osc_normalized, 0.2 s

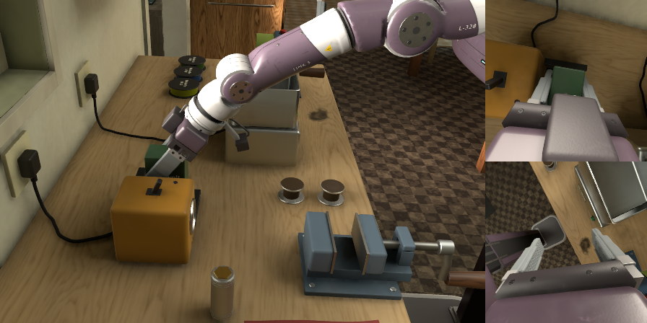R 408 -111 255, 1 37 -93, 95 -30 -11, 94. L 771 250 94, 61 -1 -79, -1 -100 1, 51. Camera 620 963 556, 0 -85 -53, -100 -3 4

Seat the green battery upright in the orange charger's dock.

[0.000, 0.000, 0.000, 0.000, 0.000, 0.000, -1.00, -0.002, -0.002, -0.056, 0.000, 0.000, 0.000, 0.12]
